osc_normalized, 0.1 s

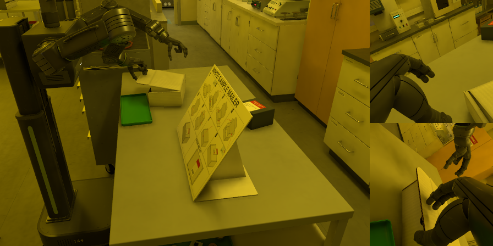R 395 27 118, 34 3 -94, 66 70 26, 44, tips 13 11 104, 20 67 105, 5 68 106, -9 34 55, -18 33 50. L 596 172 154, 13 -43 -89, -96 16 -22, 63, tips 12 -1 105, 20 -77 105, 5 -77 105, -8 -33 55, -18 -33 50. Base. Camera 404 -1365 621, 12 86 -49, 99 -15 -2

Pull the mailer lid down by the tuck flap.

[0.002, 0.000, -0.013, 0.000, 0.000, 0.000, -0.08, 0.000, 0.000, 0.000, 0.000, 0.000, 0.000, 0.000, 0.000, 0.000, 0.000, 0.000, 0.000, 0.000, 0.000, 0.000, 0.015, -0.035, -0.009, 0.035, -0.032, -0.104, -0.57, 0.000, 0.000, 0.000, 0.000, 0.000, 0.000, 0.000, 0.000, 0.000, 0.000, 0.000, 0.000, 0.000, 0.000, 0.000, 0.000, 0.000, 0.000]
